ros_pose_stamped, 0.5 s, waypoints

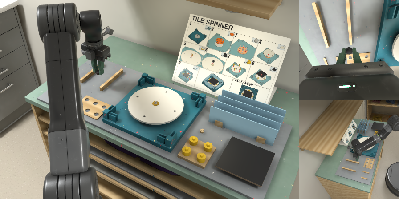R 605 375 111, 0 0 -100, 0 -100 0, 21. Base. Camera -214 -396 888, 64 41 -65, 53 -85 -1
pose: {position: {x: 0.6048, y: 0.3750, z: 0.1112}, orientation: {x: -1.000, y: 0.001, z: 0.000, w: 0.002}}
gripper: {position: 0.0208}
base: {forward: 0.0000, left: 0.0000, turn_left: 0.000}

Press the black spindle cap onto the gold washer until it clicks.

pose: {position: {x: 0.5994, y: 0.1758, z: 0.1110}, orientation: {x: -1.000, y: 0.002, z: 0.000, w: 0.000}}
gripper: {position: 0.0002}
